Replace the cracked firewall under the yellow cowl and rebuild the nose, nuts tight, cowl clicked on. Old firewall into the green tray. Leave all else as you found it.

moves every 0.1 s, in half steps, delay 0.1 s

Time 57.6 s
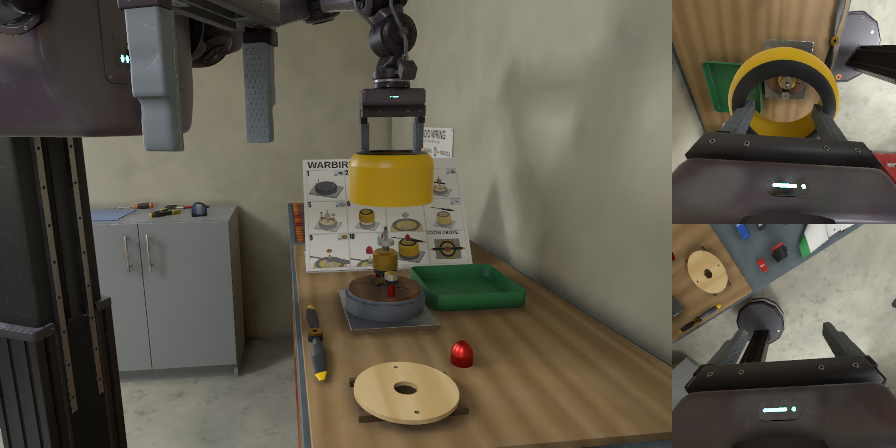C513 R480503333500600500470500405110e409410318 L527519464501600500400501492082e491433527

L575556457e549514426
L568566461e545524427
L560570465498500499500e540532429
L556574466e538550435
L554578468e536564431
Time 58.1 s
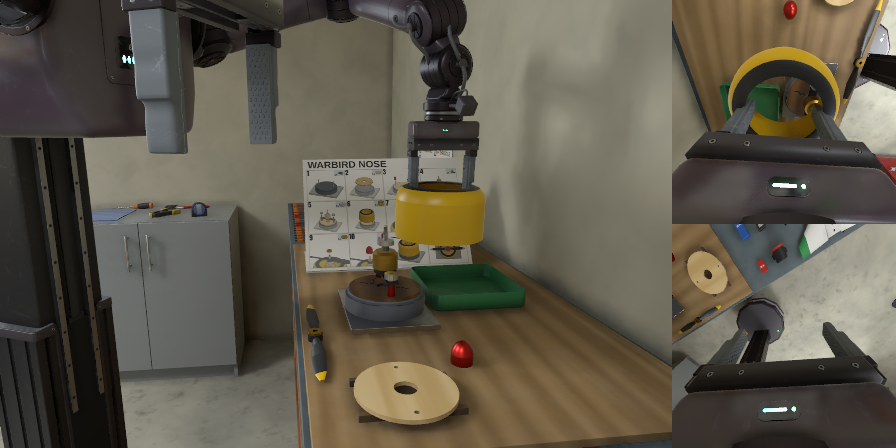C513 R481504333500600500470500405110e409410318 L547535453499600500400499492082e503437507

L556580466
L557580468
L554578468
L549576471e508580414
L534570479
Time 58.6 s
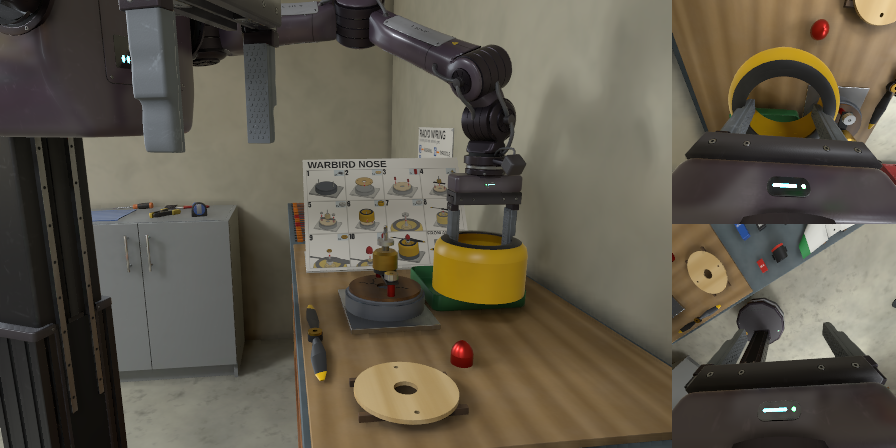C513 R480504333500600500470500405110e409410318 L563556444499600500400499492082e510453487

L518564492
L507548498
L500534503
L497522503
L497514503
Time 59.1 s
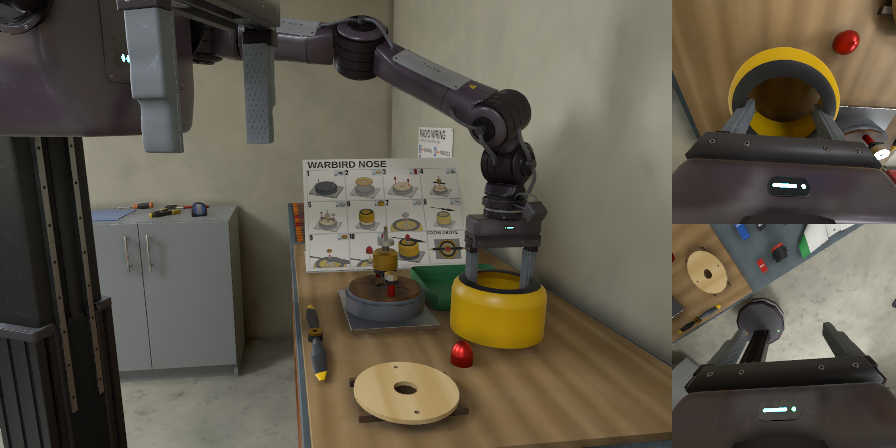C513 R480504333500600500470500405110e409410318 L568572440500600500400500492082e510467475

hold
L497500503
hold
hold
hold
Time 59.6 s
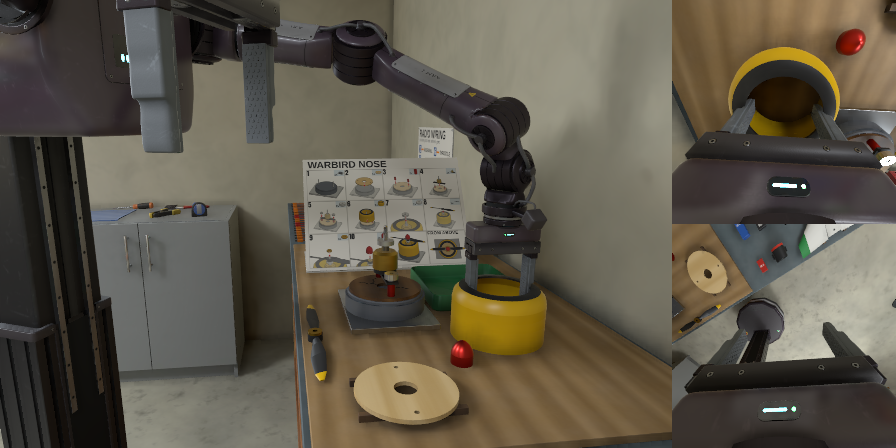C513 R480504333500600500470500405110e409410318 L569574440500600500400500492082e509469473

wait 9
L495500503500500500490
L495498503500500500490
L495500503500500500490
L497498503500500500487
hold
hold
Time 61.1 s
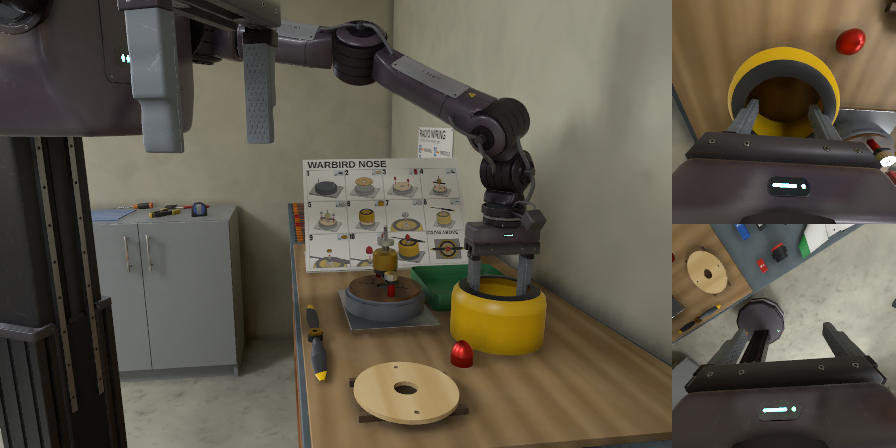C513 R480504333500600500470500405110e409410318 L569574440500600500400500492072e509469473

hold
hold
hold
L495488503
L495472503
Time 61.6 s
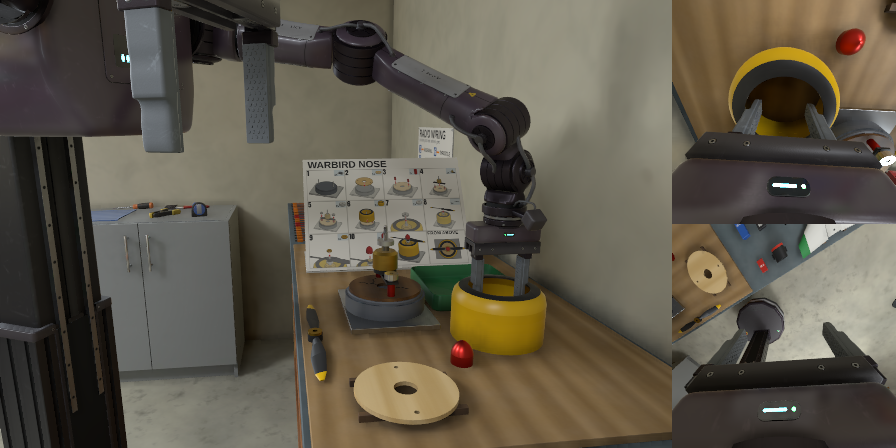C513 R480504333500600500470500405110e409410318 L568574440500600500400500492062e509469473

L495450506498506499500
L488434511500518500495
L476434522500548500500
L461448532500584500491e500454561
L455464540500602500500e496466565
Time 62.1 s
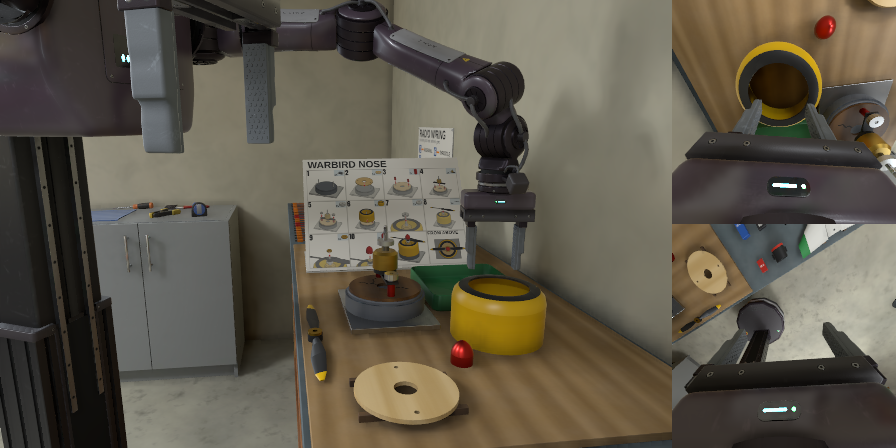C513 R480504333500600500470500405110e409410318 L565559443501600500402501519056e511458483

L453474542500604500497e491470559
L455478540502606501500e490480555
L453480539502606501496e488484550
L457478537500606500500e486488549
L455480540500606500496
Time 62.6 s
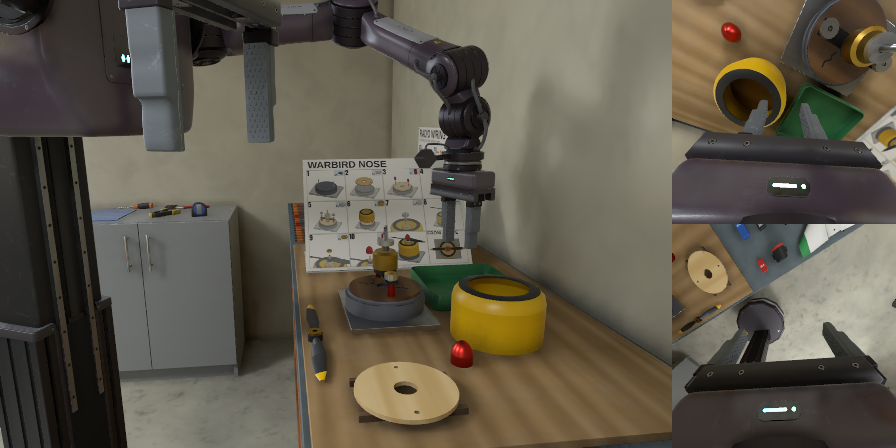C513 R480504333500600500470500405110e409410318 L553553453501600500463500593046e508450501

L453480539502606501500e481488550
L454480537502606501497
L454480537500606500500
L456480538500604500500e475494547
L456482538500604500500
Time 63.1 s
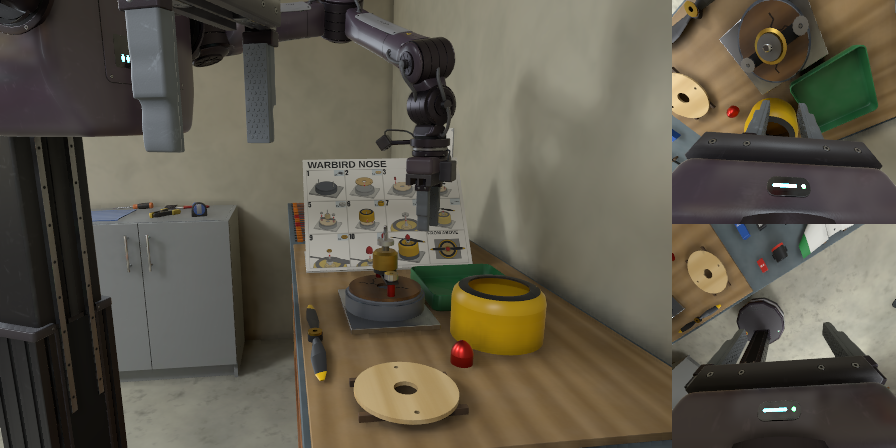C513 R480504333500600500470500405110e409410318 L541547464501600500559500580039e501445516

L454486537502606501500e475502541
L454498537502606501500e473508543
L454512537500606500497e474514539
L454526537500606500500e475522534
L457536537500604500500e475528534
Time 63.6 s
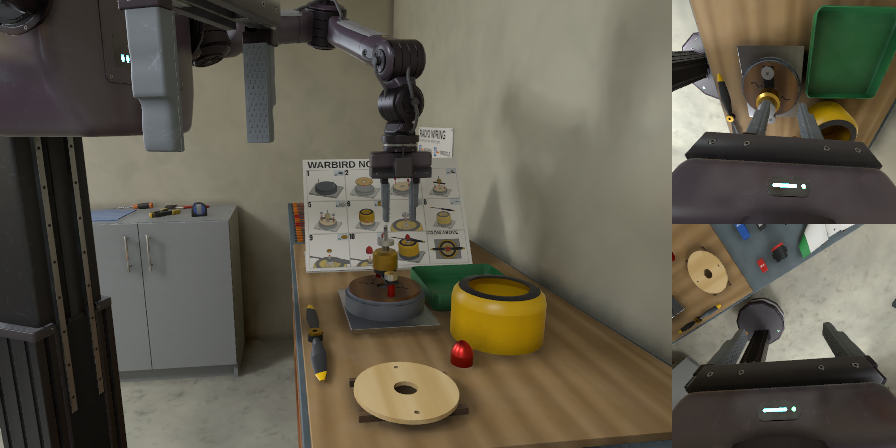C513 R480504333500600500470500405110e409410318 L529547474501600499600499493039e493447530

L462546531502586501500e482532527
L472550523500564500500e491528513
L484548512500538500500e500528503
L493538505e507520495
L497528500e509514492
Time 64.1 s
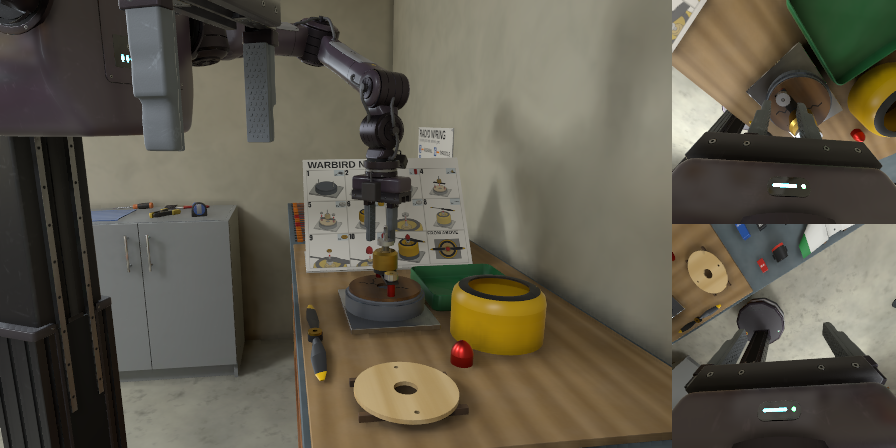C513 R480504333500600500470500405110e409410318 L522560480500600500578500437036e488454536

L498518499
L497510500
hold
hold
hold
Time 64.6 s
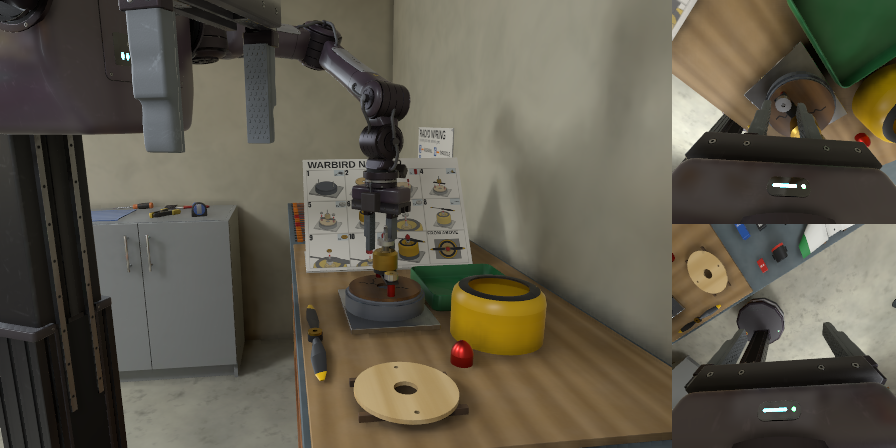C513 R480504333500600500470500405110e409410318 L522564480500600500578499437036e489457535

L498500499500508500500
L498504499502516501500
L496510499502514501500
L496514499500508500500
L497514500
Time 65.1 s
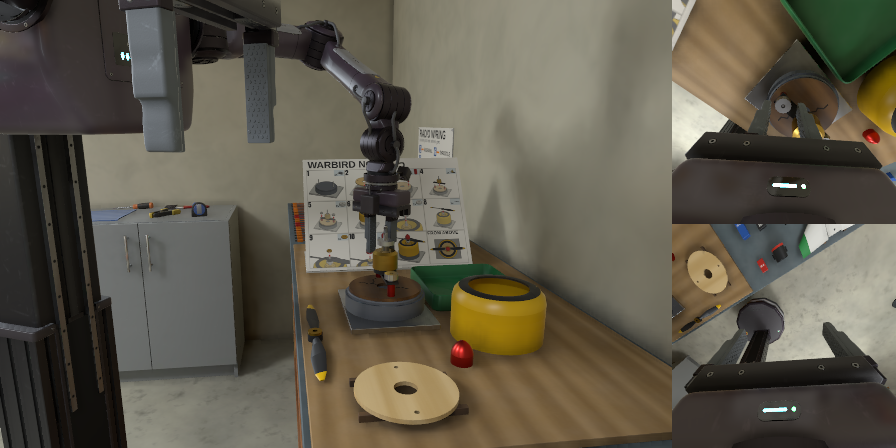C513 R480504333500600500470500405110e409410318 L522565480500600500572500431036e490457534

L497510500
L497504500
L499502502501500498474
hold
L497498500500500500500
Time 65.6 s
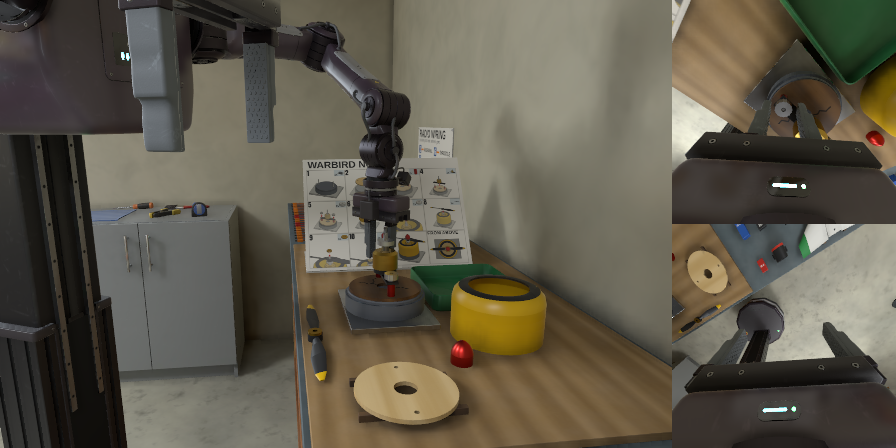C513 R480504333500600500470500405110e409410318 L522568480500600500572500430036e491458534

hold
hold
hold
L498498499500492500500
L498498499500450500500
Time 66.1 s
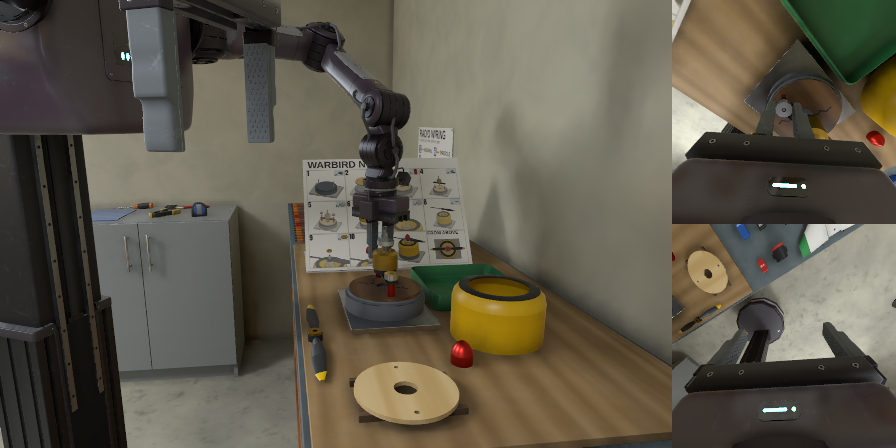C513 R480504333500600500470500405110e409410318 L522568480500600500572500431024e491458534

L498498499500406500500
L498498499500386500500
Re506500502 L498498499500384500500e500506500
L498498499500384500500
L498498499500384500500
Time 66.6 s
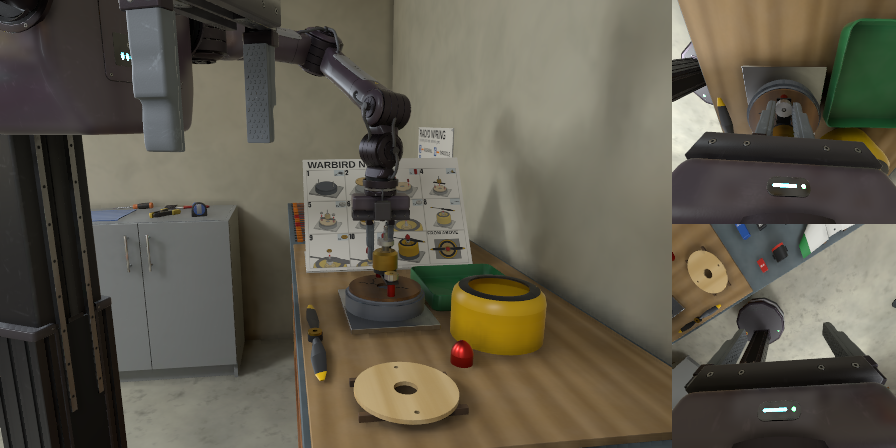C513 R480504333500600500470500405110e409410318 L522568480500600500599500514024e490460535

L500498497500382500500
L501498498500382497500
L501498498500382497500e500506500
L501498498501382498500
L501498498501384498500
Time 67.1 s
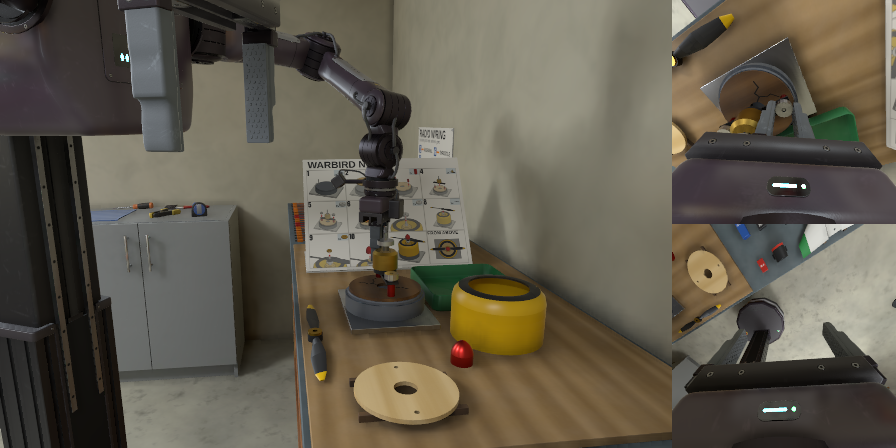C513 R480504333500600500470500405110e409410318 L521568480500600500531500595024e489463536

L500498500501384498500
L500498500501382498500e503504497
L502498501501382498500
L502498501501384498500
L502498501501384498500
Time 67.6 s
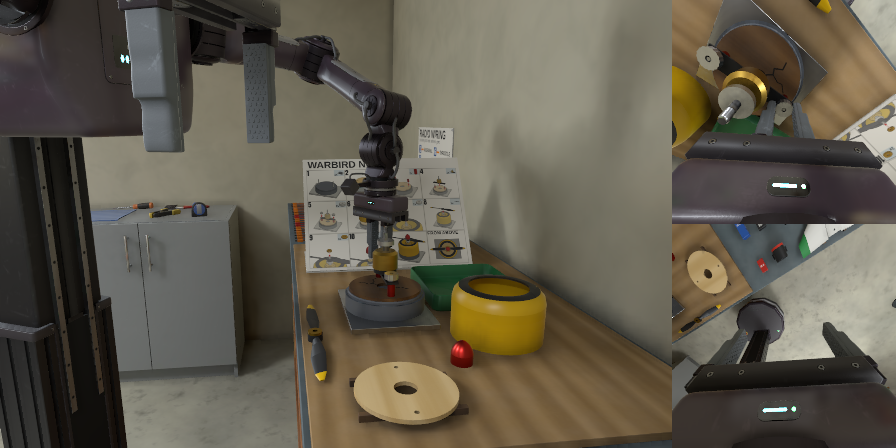C513 R480504333500600500470500405110e409410318 L521568480500600500429500570024e488465536

L502498501501382498500
L500498500501382498500e504504495
L499498502500384500500
L499498502500384500500
L499498502500382500500
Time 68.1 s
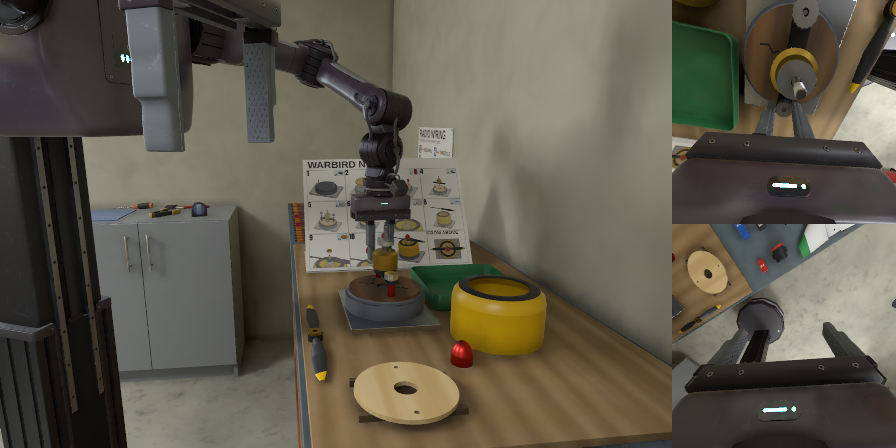C513 R480504333500600500470500405110e409410318 L522568480500600500405500468024e487467537

L499498502500382500500
L499498502500384500500e503502497
L499498502500384500500
L497498500500384500500
L497498500500390500510
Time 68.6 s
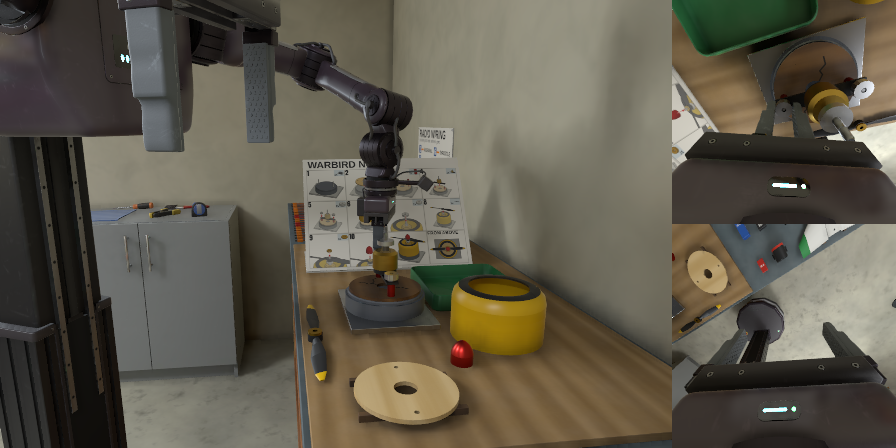C513 R480504333500600500470500405110e409410318 L522568480500600500487500401024e486468537

L497498500500424500506
L497498500500464500500
L497498500500488500500
hold
hold
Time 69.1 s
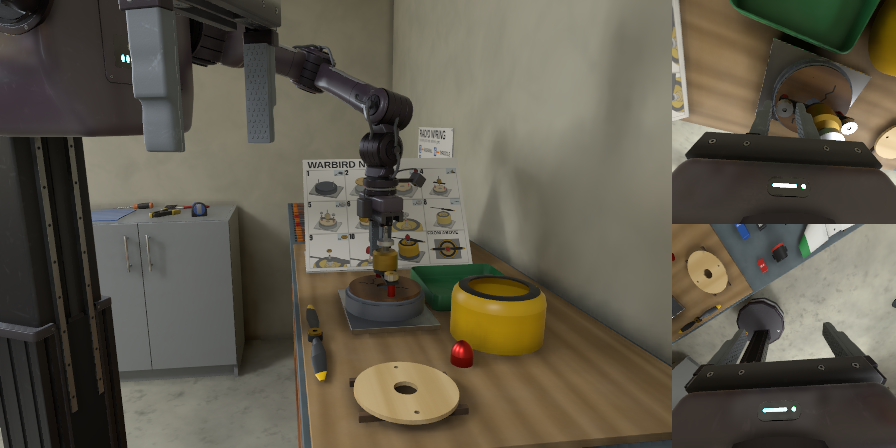C513 R480504333500600500470500405110e409410318 L522567480500600500534500406031e485470538

hold
hold
hold
L497496500500550500500
L497496500500600500500e508492494
L498496499500616500500
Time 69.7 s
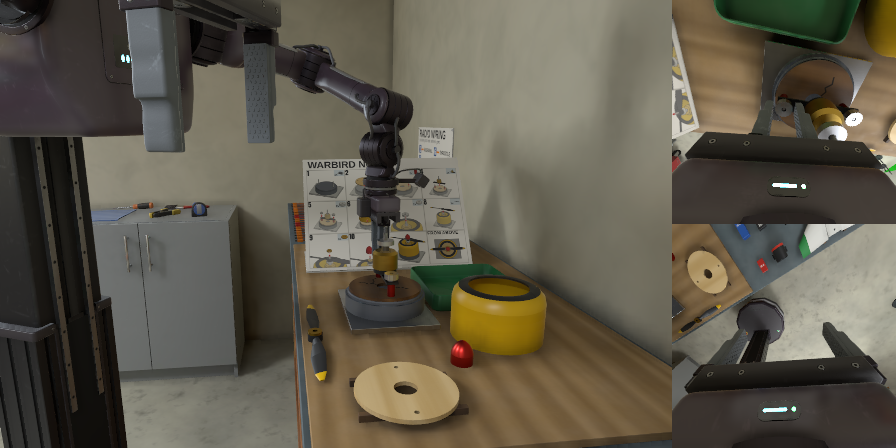C513 R480504333500600500470500405110e409410318 L522567480500600500508500400030e485470538

L498498499500616500500
L497500500500618500500
L497498500500618500500e509490492
L497498500500618500500
L497498500500616500500
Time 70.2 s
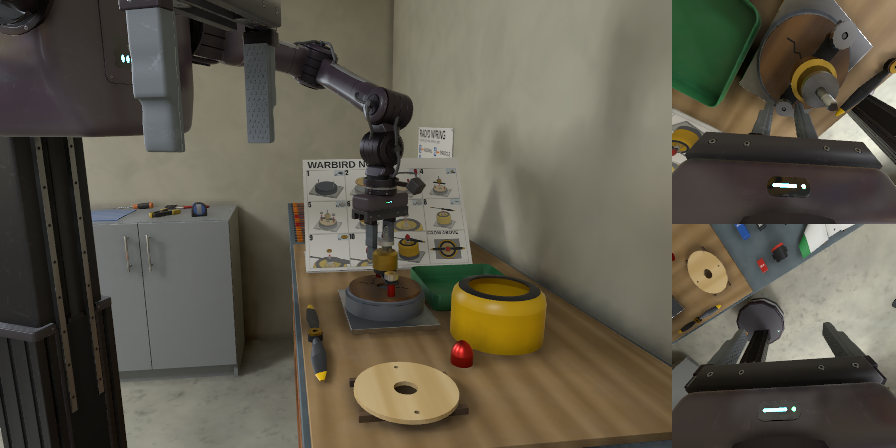C513 R480504333500600500470500405110e409410318 L522567480500600500414500448030e487467537

L496500499500616500500
L498498499498618499500
L498498499498618499500e507488495
L497498500500618500500
L499498502500618500500
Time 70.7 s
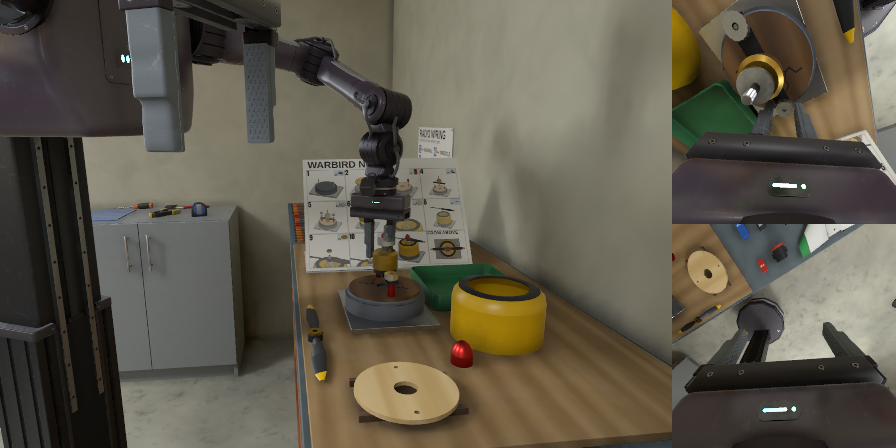C513 R480504333500600500470500405110e409410318 L522567479500600500410500544030e487465537

L499500502500616500500
L499498502500616500500
L497498500500618500500e508488494
L497498500500618500500
L498498499498618499500
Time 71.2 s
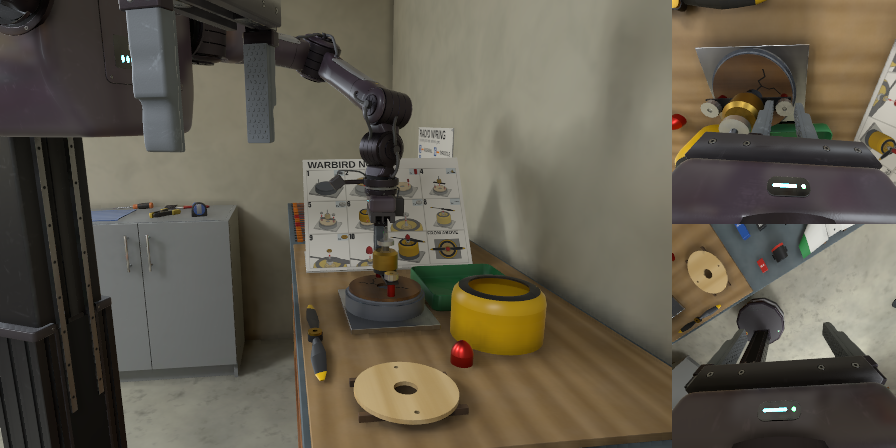C513 R480504333500600500470500405110e409410318 L522567480500600500511500599030e488463536

L497500500500618500500
L496500502500616500500e508492491
L497498500500618500500
L497498500500618500500
L497500500500618500500
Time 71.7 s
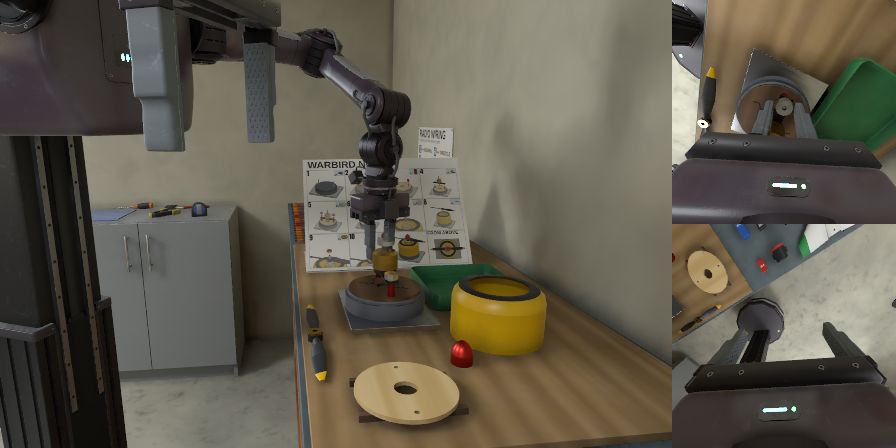C513 R480504333500600500470500405110e409410318 L522567480500600501594500533030e489461535

L498500499499616502500e509488492
L497500500499616502500
L499498502500610500480
L497498500500576500500
L498500499500536500500
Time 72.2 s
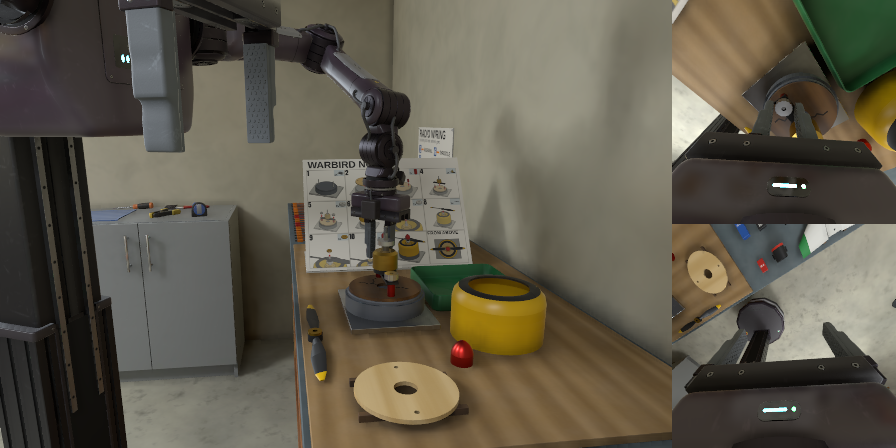C513 R480504333500600500470500405110e409410318 L522567480500600500576500435030e490459534

L497500500500512500500
hold
L500498500
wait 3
L500498500498450499500e504500498
L500498500500400497500
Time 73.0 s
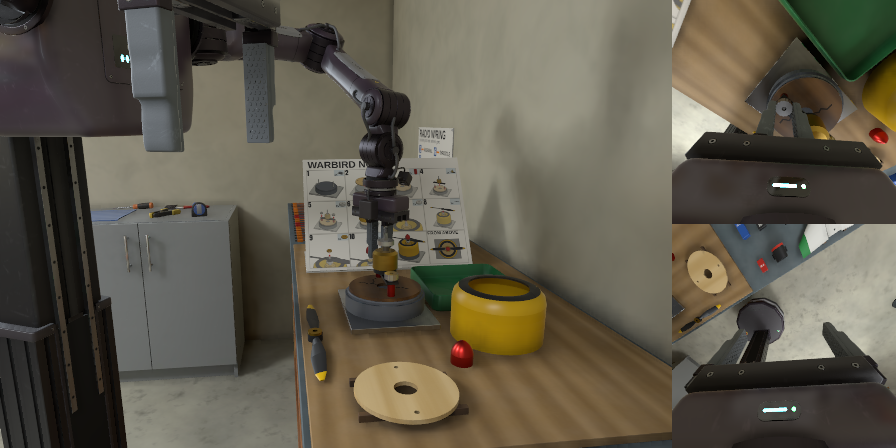C513 R480504333500600500470500405110e409410318 L521568480499600500569501428022e490458534

L500498500501384498500
L500498500500384500500
L499498502498382499500
L499498502501382498500e500508500
L499498502501382498500
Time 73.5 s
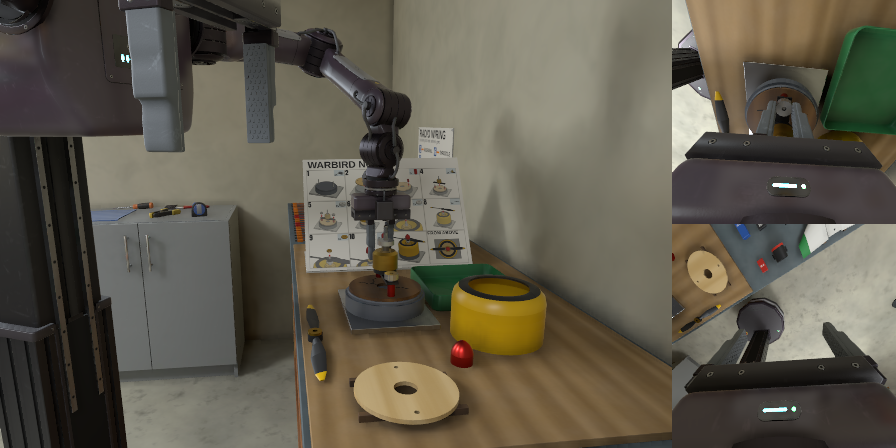C513 R480504333500600500470500405110e409410318 L522568480500600500597500523022e489461535

L499498502501382498500
L499498502501382498500e501508498
L497498500501382498500
L497498500501384498500
L497498500501382498500e501506498
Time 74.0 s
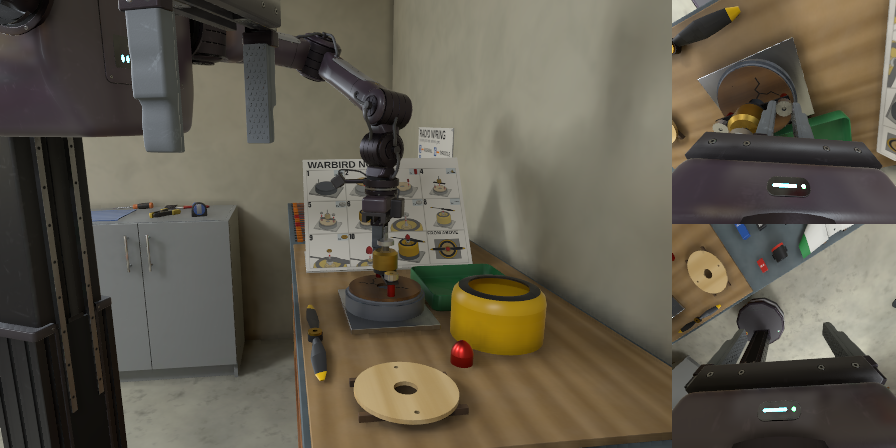C513 R480504333500600500470500405110e409410318 L522567480500600500522500598022e488463536

L497498500501382498500
L497498500501382498500
L497498500500384500500
L496498499500384500500e503504497
L496498499500382500500
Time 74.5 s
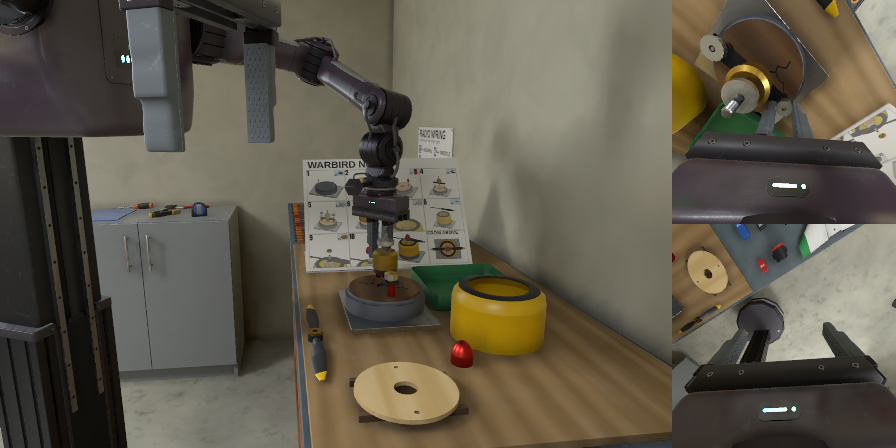C513 R480504333500600500470500405110e409410318 L522567480500600500422500563022e487466537

L496498499500382500500
L496498499500382500500
L497498497500382500500e503506497
L497498497500382500500
L497498497500382500500
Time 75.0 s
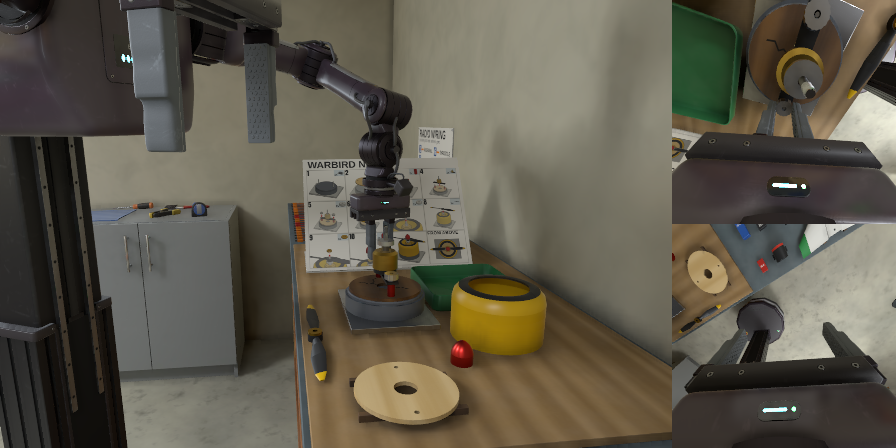C513 R480504333500600500470500405110e409410318 L521567480500600500409500458022e487467537

L498498499500382500500
L498498499500384500500e503504497
L498498499500382500500
L498498499501390498510
L498498499501426498508
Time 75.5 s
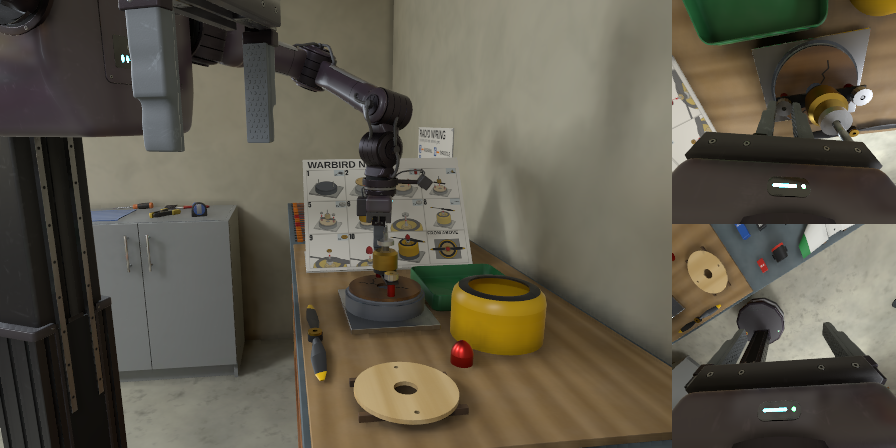C513 R480504333500600500470500405110e409410318 L521567480500600500498500400022e486469537

L498498499500464500500
hold
L497498500500498500500
hold
hold
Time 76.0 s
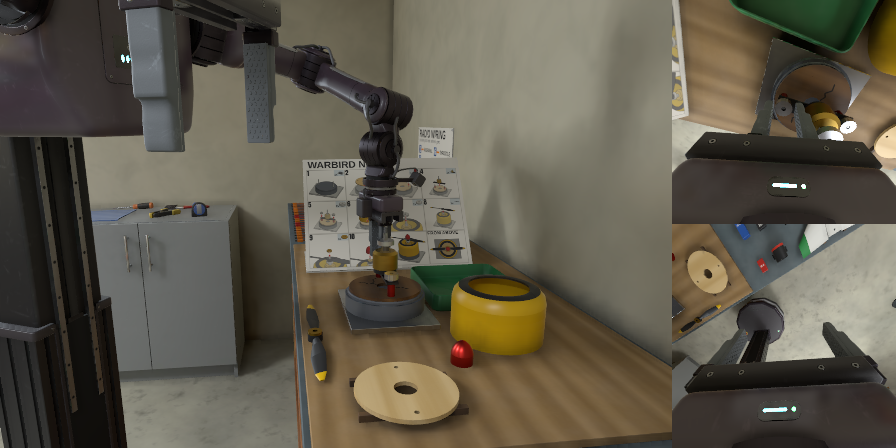C513 R480504333500600500470500405110e409410318 L522567480500600500534500406030e486470537

hold
hold
L497498500500550500500
L497496500500598500500e507492495
L498496499500616500500
L500498500500618500500
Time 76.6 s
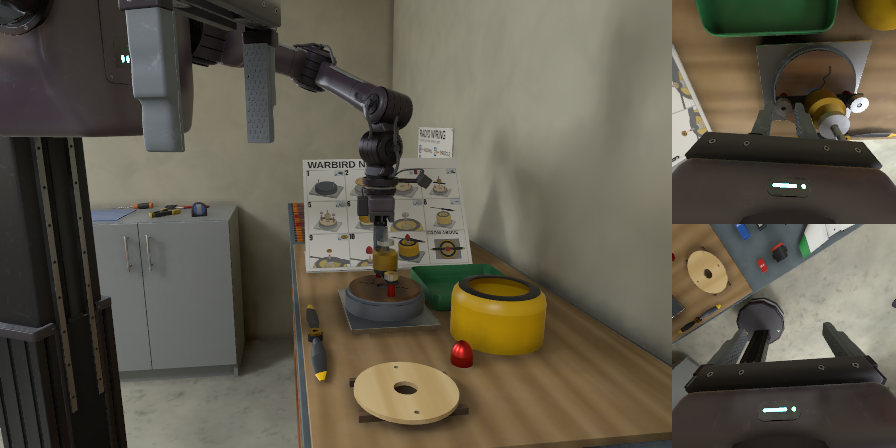C513 R480504333500600500470500405110e409410318 L521567480500600500487500401030e486469537

L499500502500618500500
L497498500500618500500e507490495
L497498500500616500500
L499498502500616500500
L499500502500618500500
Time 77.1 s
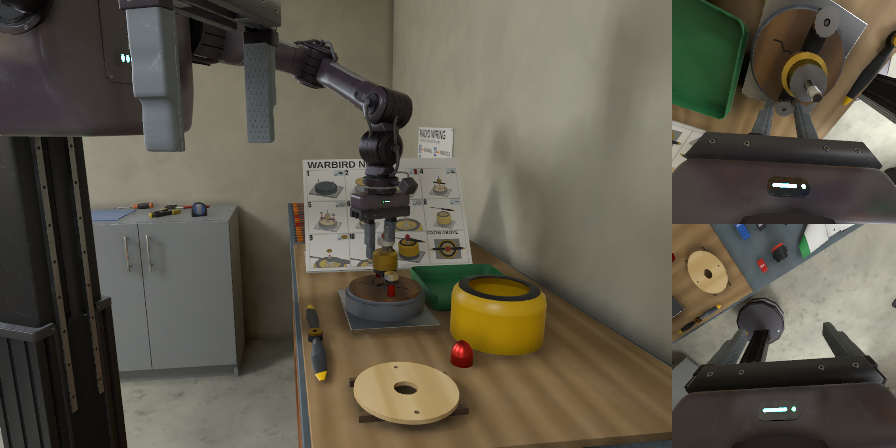C513 R480504333500600500470500405110e409410318 L522567480500600500405500468030e487467537

L497498500500618500500e507490495
L497498500500618500500
L498498499500618500500
L497500500500618500500
L497498500500618500500e505490497
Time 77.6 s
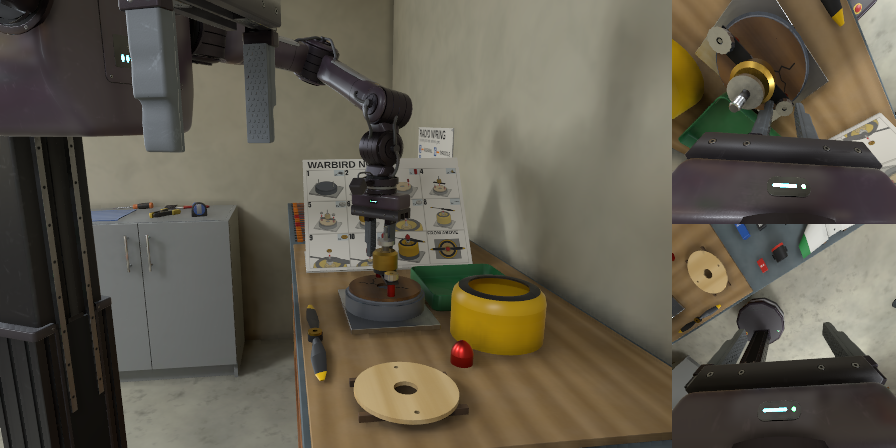C513 R480504333500600500470500405110e409410318 L522567480500600500430500571030e487465536

L497498500500618500500
L497498500500616500500
L497500500500616500500
L500498500500618500500e508488494
L499498502500618500500
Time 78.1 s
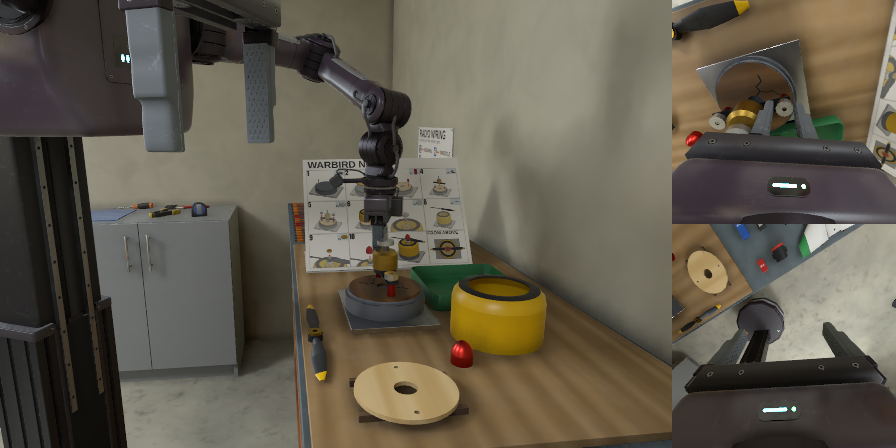C513 R480504333500600500470500405110e409410318 L522567480500600500533500594030e488463536

L497498500499618502500
L497500500499618502500
L497500500500616500500e508488494
L497500500500618500500
L498500499500618500500
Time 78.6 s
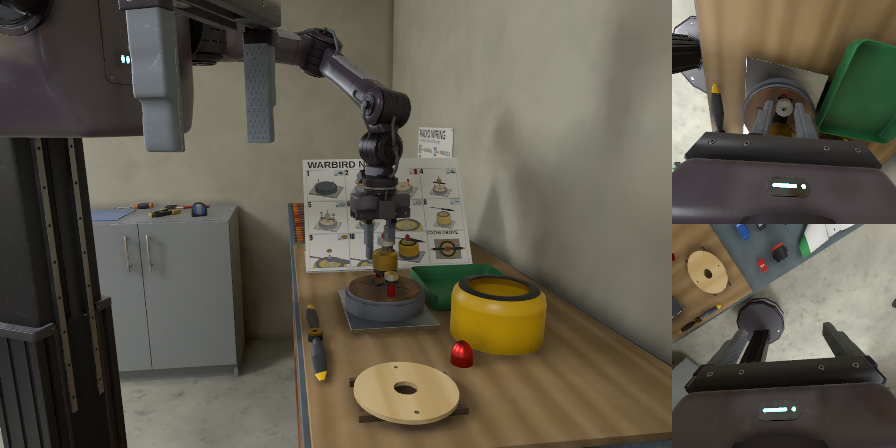C513 R480504333500600500470500405110e409410318 L521567480500600500599500512030e489461535

L498500499500618500500
L497498500500610500480
L499498502500574500500e507492492
L497500503500536500500
L497498500
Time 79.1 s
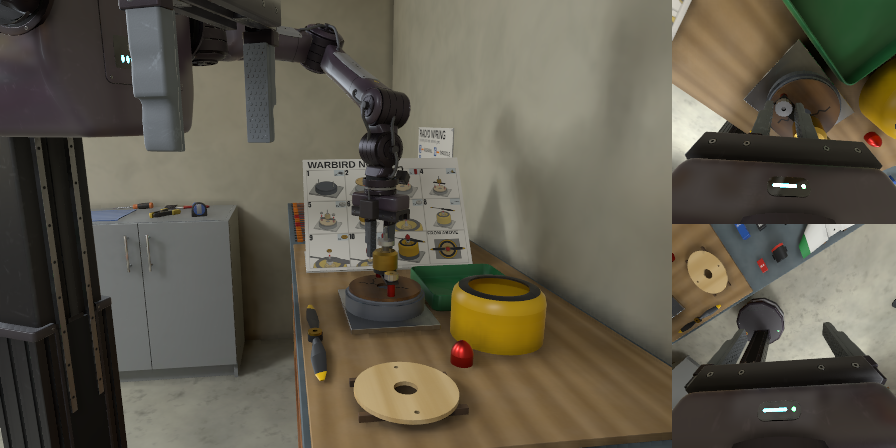C513 R480504333500600500470500405110e409410318 L522567480500600501571500430028e490459534

L497498500500502500500
hold
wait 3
L497498500500450500500
L497498500500400500500
L497498500500384500500e501508498
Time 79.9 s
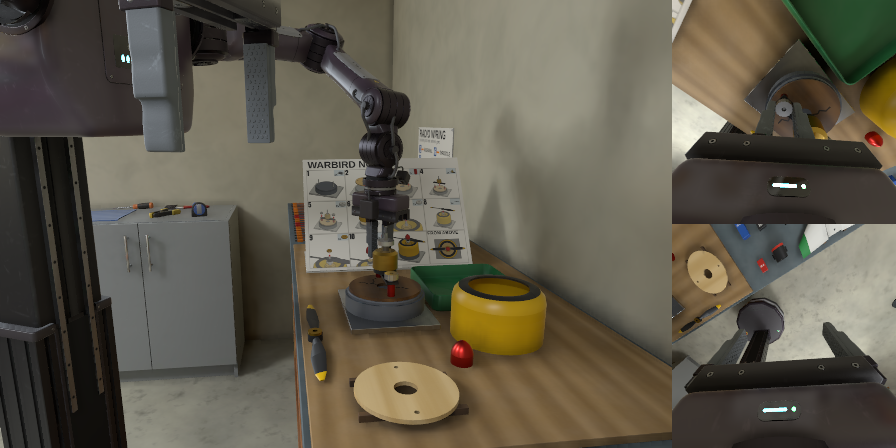C513 R480504333500600500470500405110e409410318 L522567480500600501579500439024e490459534

L497498500498384499500
L497498500500384500500
L497498500500382500500
L497498500501382498500e503508497
L498498499501382498500
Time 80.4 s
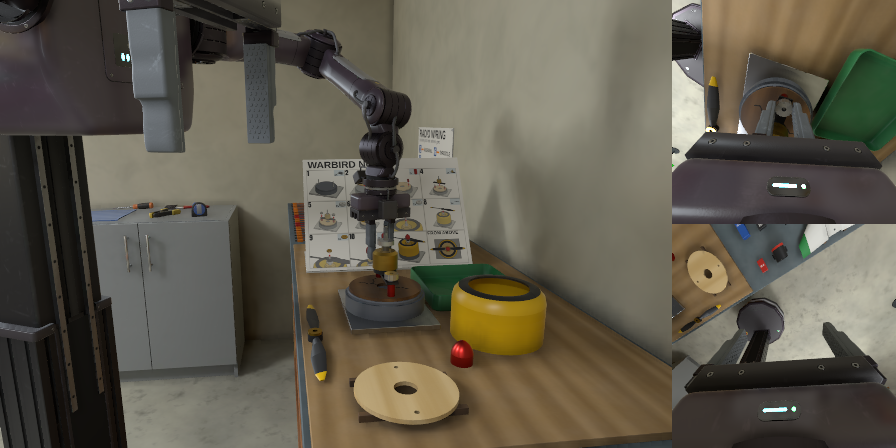C513 R480504333500600500470500405110e409410318 L522567480500600500590500544024e489462536

L498498499501382498500
L497498500501382498500
L497498500501382498500e501506498
L497498500501382498500
L497498500501382498500
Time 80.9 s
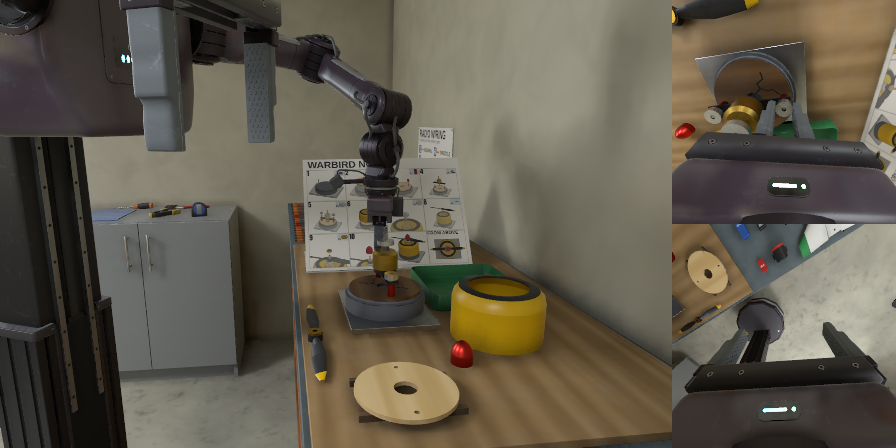C513 R480504333500600500470500405110e409410318 L522567480500600500500500600024e488464536

L497498500501384498500e503506497
L497498500500384500500
L497498500500382500500
L497498500500382500500
L497498500500382500500e504504495
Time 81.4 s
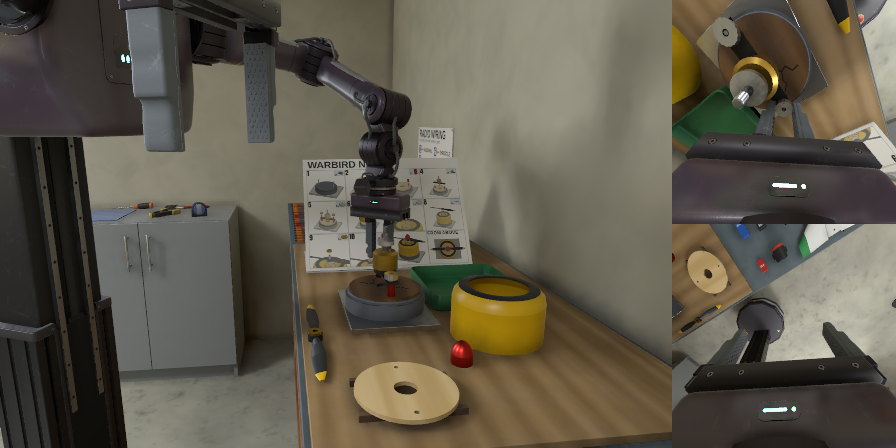C513 R480504333500600500470500405110e409410318 L522567480500600500416500554024e487466537

L497498500500382500500
L497498500500382500500
L497498500500382500500
L497498500500382500500
L497498500500384500500e504502495
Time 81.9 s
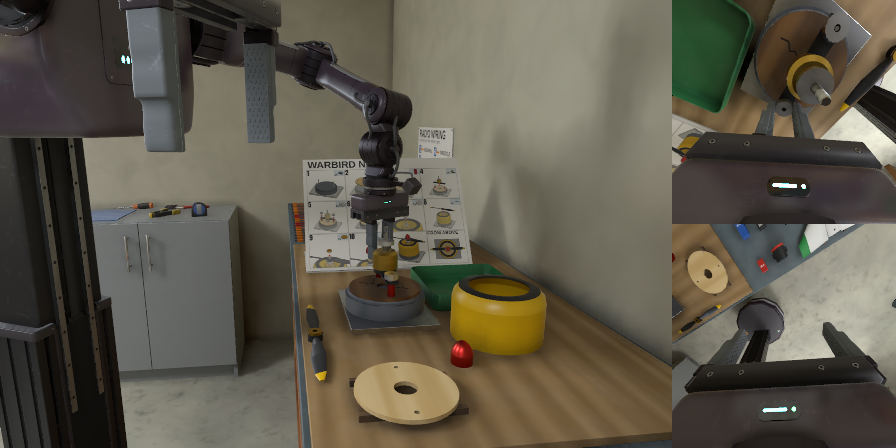C513 R480504333500600500470500405110e409410318 L522567480500600500421500438024e486468537

L497498500500384500500
L497498500500382500500
L497498500500390500510
L497498500500424500506
L497498500500464500500
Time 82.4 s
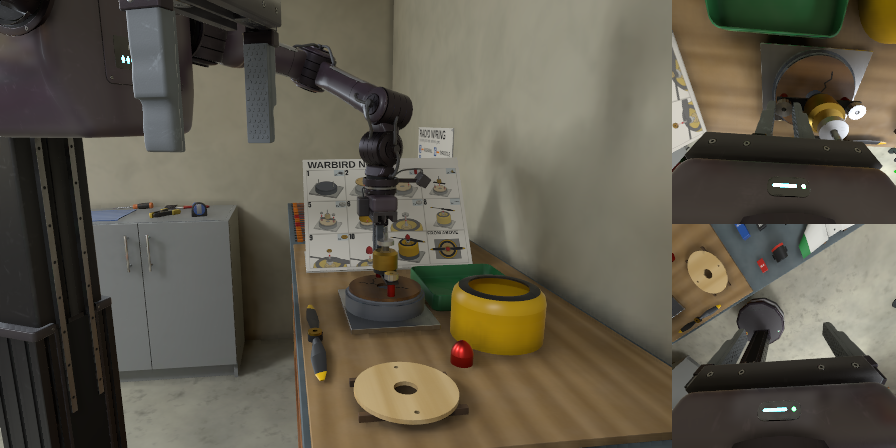C513 R480504333500600500470500405110e409410318 L522567480500600500518500402024e486469538

L498498499500488500500
hold
hold
hold
hold
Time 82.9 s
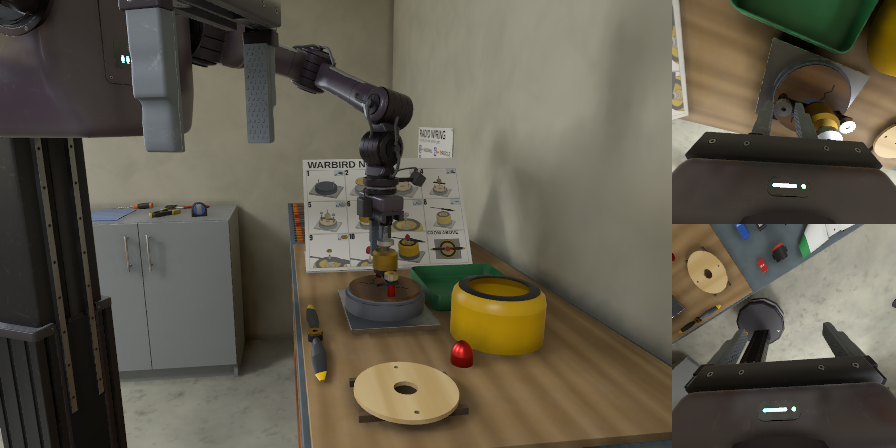C513 R480504333500600500470500405110e409410318 L522567480500600500534500406030e486470538

hold
L497498500500550500500
L497496500500600500500e507490495
L497496500500616500500
L497498500500616500500
L497500500500616500500
